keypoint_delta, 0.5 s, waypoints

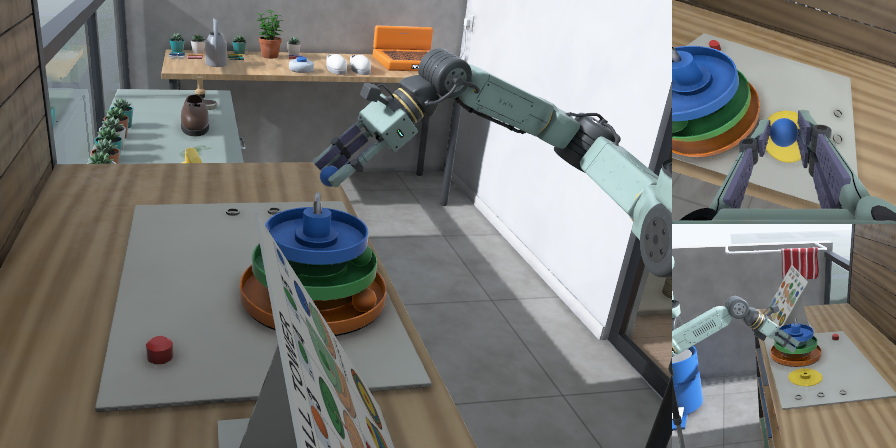R 20 394 1067, -72 66 -24, -43 -14 89, 34. Base. Camera 543, 3 42 91, 100 -6 0

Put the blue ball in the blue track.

R487453421584504442550508392
